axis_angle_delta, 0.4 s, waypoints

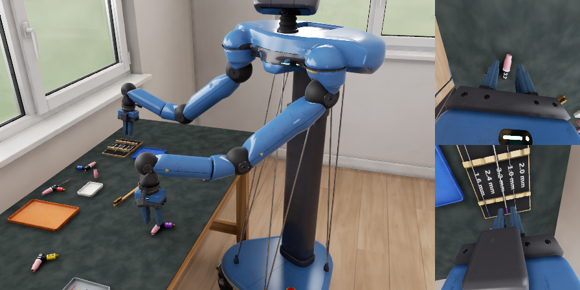R 376 -739 60, 15 -1 -99, 53 -85 8, 14. L 651 -15 55, 0 0 -100, 54 -84 0, 37. Base. Camera 1167 1029 897, -55 -71 -44, -78 62 -3

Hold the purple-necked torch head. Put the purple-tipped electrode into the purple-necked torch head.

right position: -0.5 -0.2 -3.3; rotation: 0.46 0.17 -0.87 0.4
left position: -0.2 -0.3 -4.0; rotation: -0.02 -0.06 -1.00 0.5
base: 0.0 0.0 0.0
